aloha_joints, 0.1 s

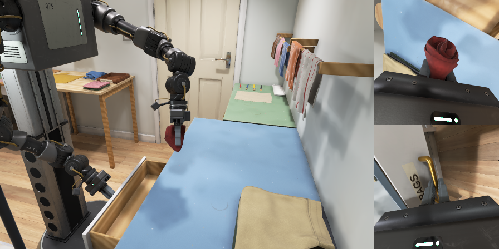R joints -13 8 -45 71 37 -13 111, 342 -154 705, 75 -1 -66, -66 -1 -75, 10. L joints 70 -5 -84 48 -63 -12 -33, 599 -75 975, 11 -32 -94, -18 92 -33, 22. Torso joints 924. Base. Camera 839 -821 1410, -24 87 -42, 96 27 0
[1.215, -0.094, -1.462, 0.837, -1.101, -0.217, -0.576, 0.20, -0.235, 0.137, -0.784, 1.240, 0.640, -0.228, 1.936, 0.09, 0.924, 0.000, 0.000, 0.000]

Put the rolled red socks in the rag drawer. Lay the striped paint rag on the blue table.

[1.214, -0.092, -1.461, 0.844, -1.102, -0.220, -0.573, 0.20, -0.286, 0.136, -0.789, 1.260, 0.666, -0.200, 1.929, 0.04, 0.924, 0.000, 0.000, 0.000]
